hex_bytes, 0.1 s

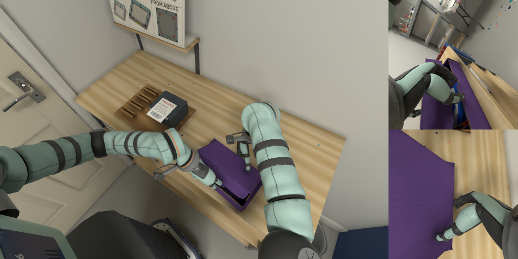R 130 569 235, 4 80 -60, -5 61 79, 74, tips 13 -5 104, 18 81 106, 3 84 105. L 9 570 174, 11 98 17, -84 0 54, 30, tips 13 -18 104, 18 -61 106, 3 -60 105. Base. Camera 646, -5 84 54, 100 6 0

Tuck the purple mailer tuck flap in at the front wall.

80880A80E77C7DC7E81F980080080080A8127FE8008008007F58028018008008009FB800800800800800800800800800800800800
